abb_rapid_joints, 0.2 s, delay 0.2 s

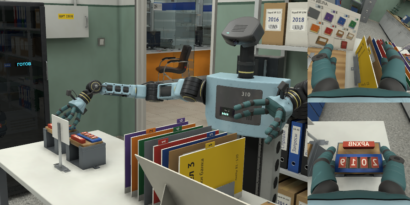R joints 122 116 -108 81 -86 51 -114, 395 -726 126, 74 -19 -64, -25 -97 0, 102, tips 19 -61 132, 19 57 133, -19 68 129, -19 -69 129. L joints 59 89 -38 135 -101 41 -42, 495 211 297, 80 -46 -38, -35 -88 33, 112, tips 19 66 131, 19 -66 131, -19 -66 131, -19 66 131. Torso joints 599. Base. Camera 1568 619 596, -80 -57 -21, -58 81 1
T_ROB_R: MoveAbsJ [122.0,115.9,-108.3,81.3,-86.3,51.4,-114.5], vmax, fine, tool0;
T_ROB_R: g_MoveTo 101.9;
T_ROB_R: Set_thumb [18.6,-60.7,132.3];
T_ROB_R: Set_index [18.6,57.4,133.2];
T_ROB_R: Set_middle [-18.6,68.5,129.4];
T_ROB_R: Set_ring [-18.6,-68.9,129.4];
T_ROB_L: MoveAbsJ [59.1,89.5,-38.4,135.3,-101.0,40.7,-41.9], vmax, fine, tool0;
T_ROB_L: g_MoveTo 111.7;
T_ROB_L: Set_thumb [18.6,66.1,131.0];
T_ROB_L: Set_index [18.6,-66.1,131.0];
T_ROB_L: Set_middle [-18.6,-66.1,131.0];
T_ROB_L: Set_ring [-18.6,66.2,131.0];
Set_torso [599.5];
Set_base [0.0,0.0,0.0];

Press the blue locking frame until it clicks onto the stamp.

T_ROB_R: MoveAbsJ [121.8,115.8,-107.7,81.3,-86.4,51.9,-114.3], vmax, fine, tool0;
T_ROB_R: g_MoveTo 111.7;
T_ROB_R: Set_thumb [18.6,-65.5,130.7];
T_ROB_R: Set_index [18.6,66.0,131.1];
T_ROB_R: Set_middle [-18.6,64.5,132.4];
T_ROB_R: Set_ring [-18.6,-63.2,132.4];
Set_base [0.1,0.0,0.0];
